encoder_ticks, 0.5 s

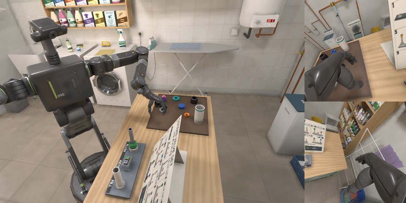R joints 112 42 -70 78 -103 97 -147, 544 -269 1319, 0 0 -100, 100 0 0, 96, tips 15 -12 123, 21 106 124, 4 106 125, -13 107 122, -28 104 102. L joints 80 90 -96 131 37 -72 113, 384 409 974, 23 -16 -96, -60 -80 -1, 65, tips 15 -7 124, 24 -87 125, 6 -87 125, -10 -40 66, -21 -39 59. Torso joints 349. Base. Camera 1071 -82 1654, -68 46 -57, 59 80 -6
3324,2531,1253,2934,875,3150,371,96,15,-12,123,21,106,124,4,106,125,-13,107,122,-28,104,102,2962,3067,954,3541,2472,1233,3333,65,15,-7,124,24,-87,125,6,-87,125,-10,-40,66,-21,-39,59,349,0,0,2048

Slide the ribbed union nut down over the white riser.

3323,2532,1253,2935,874,3149,372,96,15,-12,123,21,106,124,4,106,125,-13,107,122,-28,104,102,2948,3310,839,3517,2385,1501,3311,65,15,-7,124,24,-87,125,6,-87,125,-10,-40,66,-21,-39,59,350,0,0,2048
